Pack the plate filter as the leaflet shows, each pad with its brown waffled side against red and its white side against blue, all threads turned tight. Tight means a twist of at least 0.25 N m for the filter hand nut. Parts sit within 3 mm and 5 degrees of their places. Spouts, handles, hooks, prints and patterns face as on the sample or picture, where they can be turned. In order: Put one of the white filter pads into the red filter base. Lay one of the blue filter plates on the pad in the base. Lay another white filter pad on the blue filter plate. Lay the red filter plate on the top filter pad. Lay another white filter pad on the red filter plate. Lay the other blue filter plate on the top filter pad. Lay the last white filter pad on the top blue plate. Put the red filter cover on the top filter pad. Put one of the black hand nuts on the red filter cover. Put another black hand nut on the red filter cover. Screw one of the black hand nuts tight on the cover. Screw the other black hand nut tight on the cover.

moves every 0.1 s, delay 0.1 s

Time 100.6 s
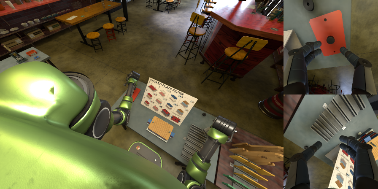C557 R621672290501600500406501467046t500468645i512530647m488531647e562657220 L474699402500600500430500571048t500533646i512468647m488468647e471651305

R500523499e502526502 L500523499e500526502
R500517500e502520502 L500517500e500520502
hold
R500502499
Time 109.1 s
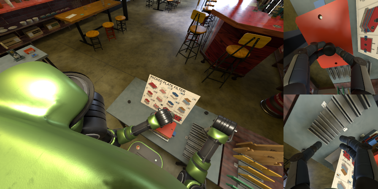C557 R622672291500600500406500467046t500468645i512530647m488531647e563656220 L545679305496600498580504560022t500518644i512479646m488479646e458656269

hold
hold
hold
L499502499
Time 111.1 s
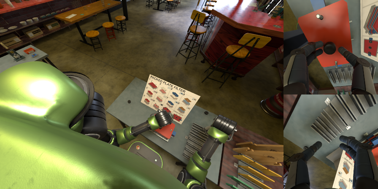C557 R625671295504600504406505465046t500468645i512530647m488531647e563656221 L546685305495600497580506560039t500529645i512472647m488472647e457656269

R541504553509495491500 L475475521502489495500
R546510559508495492500 L457480537503480494500t500503500
R547517562506495493500 L444487548503473494500
R546524561504495496500 L437494553503469495500
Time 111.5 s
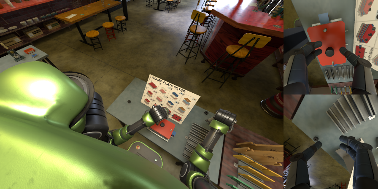C557 R638674313512598514410517461046t500468645i512531647m488531647e569654230 L536677313501600499570500572045t500532645i512470647m488469647e453655266

R545532558501495498500 L435499555504467496500
R541540552499495501500 L434504556504466497500
R535546544496495503500 L435508556504465498500
R527547534494496505500 L435512557503466499500
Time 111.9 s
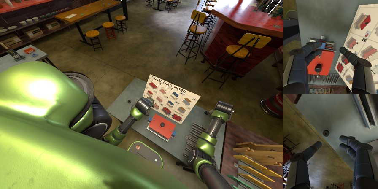C557 R654685334512598515412518455046t500468645i512531647m488531647e581648245 L514677332506600503537494593046t500532645i512470647m488469647e449653256

R519543524492498507500 L435516556503467499500
R512536516492499507500 L436521555502468500500
R507527509492499506500 L438527554502470501500
R503518504494499505500 L442533551500473502500
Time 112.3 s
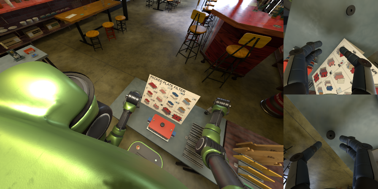C557 R660701342503600504413505451046t500468645i512531647m488531647e592637261 L489684353505600508494492600046t500532645i512470647m488469647e457654253

R501510501496499503500 L447538546498477502500
R500505500497500502500 L457540538496482502500
L468539529495487502500
L479534519495492502500
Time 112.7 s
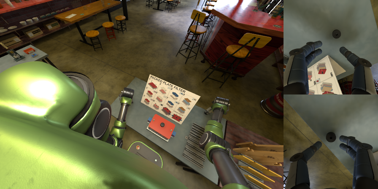C557 R660704343500600500413500451046t500468645i512531647m488531647e595634264 L474696365502600505472496596046t500532645i512470647m488469647e462655260

L488525511496495502500
R500499499 L493515505
L497507501499499501500
hold
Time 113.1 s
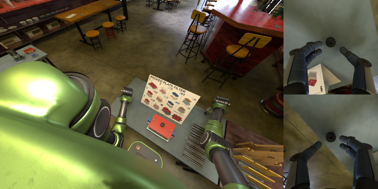C557 R660704343500600500413500451046t500468645i512531647m488531647e595633265 L470704369500600500467500594046t500532645i512470647m488469647e464656267

hold
hold
R499504499 L500505500
R500510499 L500511500
R500518499 L500519501
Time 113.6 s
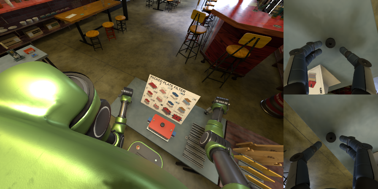C557 R660705343500600500413500451046t500468645i512531647m488531647e595633265 L470705369500600500467500594046t500532645i512470647m488469647e464656267

R500523499t500504500i500496500m500495500 L500523501t500496500i500505500m500505500
R499522499t500505500i500495500 L500522501t500495500i500506500m500506500
R499516499t500505500i500495500m500495500 L500516500t500495500i500506500m500506500
R499508499t500505500i500495500m500495500 L500509500t500495500i500506500m500506500
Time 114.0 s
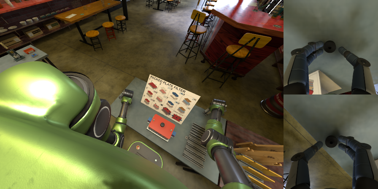C557 R661713343500600500413500451039t500471645i512527647m488527647e597631267 L470713370500600500467500594038t500528645i512474647m488474647e464656267

R499503498501500500500t500505500i500495500m500495500 Lt500495500i500506500m500506500
Rt500505500i500495500m500495500 Lt500495500i500506500m500506500
Rt500505500i500495500m500495500 L499499499t500495500i500506500m500506500
Rt500502500i500495500m500495500 Lt500500499i500501500m500506500
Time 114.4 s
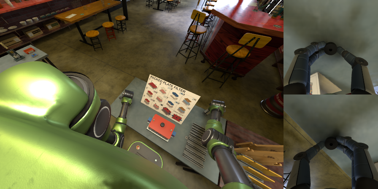C557 R661714343500600500413500451027t500477646i512522647m488521647e597630267 L470714370500600500467500594026t500523646i512480647m488480647e464656268

Ri500499499m500499499 Lt500494498i500506498m500505498
R499498499t500514494i500490496m500490496 L500498499t500481493i500515494m500513495
R499495499t500526488i500481492m500481492 L500495499t500475489i500519492m500517492
R499488499t500532484i500475490m500476490 L500487499t500477490
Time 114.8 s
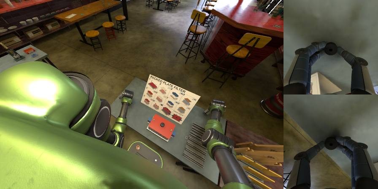C557 R661714343500600500413500451023t500480644i512520646m488520646e597630267 L470714370500600500467500594023t500522645i512481647m488482647e464656267

R499480499t500529485 L500477498501500500500t500478491i500519493m500517493
R497473498503500497500t500528486i500475489m500475489 L505462493504502499500m500518493
R493469496508500494500 L513445485508504498500
R485465491511499492500i500474489 L523435474510508498500
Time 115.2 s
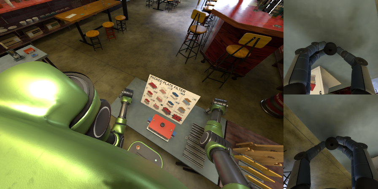C557 R660708342502600502413502451022t500481644i512521646m488520646e595633264 L471705369500600503468497595023t500521644i512481647m488482647e463656266

R478460486512499491500 L532434463509511497500t500476490i500522491m500521492
R468456482512499491500 L541442455506515498500t500473488i500524490m500523490
R457454478511498492500 L547452450503519498500t500470486i500527488m500525489
R446455474508497495500 L552462447500522499500
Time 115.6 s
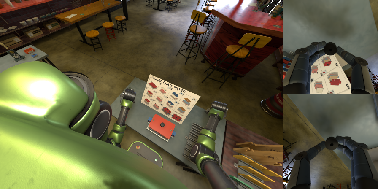C557 R652694339512598517415519452022t500481644i512520646m488520646e584645251 L483683358504599513481488597022t500521644i512481647m488482647e459654255

R437458471506496497500 L555470444498525499500t500471486
R432464468503495499500 L558478441496527500500
R429470466501493500500 L559486439494529501500
R427476465499492502500 L558493441493529503500
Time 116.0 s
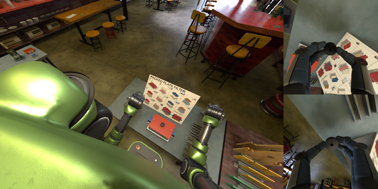C557 R628679327514596525418526448022t500481644i512520646m488520646e568654231 L506673336507599509514491598022t500520644i512481647m488482647e449653252

R425481465498491503500 L556499444493528504500
R425486465496489504500 L550505451493524505500
R424489465494488505500 L541509459493520506500
R424493465492486506500 L531511470494515506500
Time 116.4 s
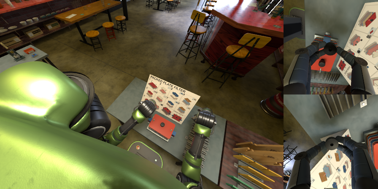C557 R606673316510597523424522439022t500481644i512520646m488520646e561656219 L522673321503600501541498591022t500520644i512481647m488482647e448654259

R424496465490485506500 L520510480495510505500
R426501466488484505500 L511508488497505503500
R430504468487483504500
R439507472487484504500
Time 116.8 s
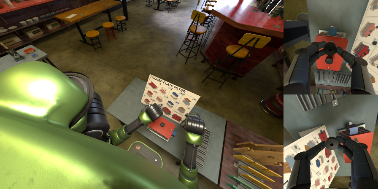C557 R580672304501599513435510425022t500481644i512520646m488520646e558656207 L528677314497600495551506586022t500520644i512481647m488482646e452655265

R450509478488486503500 L500500499
R463510484489490503500t500527487
R475509489491493502500
R485507494
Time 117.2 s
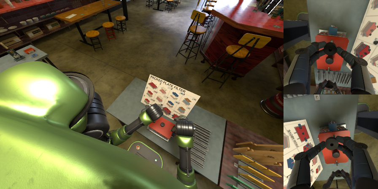C557 R563676295498600498448497415022t500481644i512520646m488520646e560655203 L529677314497600495551506586022t500520644i512481647m488482646e452655265

R493504497497498501500
hold
hold
hold
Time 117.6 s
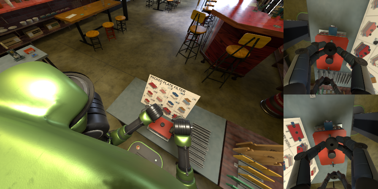C557 R562677295497600495449494414022t500481644i512520646m488520646e561655204 L529677314497600495551506586022t500520644i512481647m488482646e452655265

R499504500 L500504499
R499508500 L500508499
R499514501 L500514499
R500518501 L500518499
R500518501 L500518499t500472487m500526488
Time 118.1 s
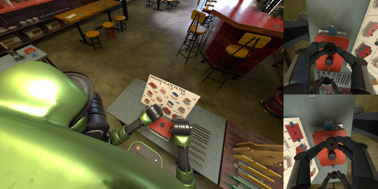C557 R562679295497600495449494414022t500481644i512520646m488520646e561655203 L529679314497600495551506586022t500520644i512481647m488482646e451655264

R500516500 L499516499
R500514500 L499514499
R500513499t500520492i500479492m500480492 L499513500t500478491i500521492m500520492
R499511499t500507498i500493498m500493498 L499511500t500492498i500507498m500507498
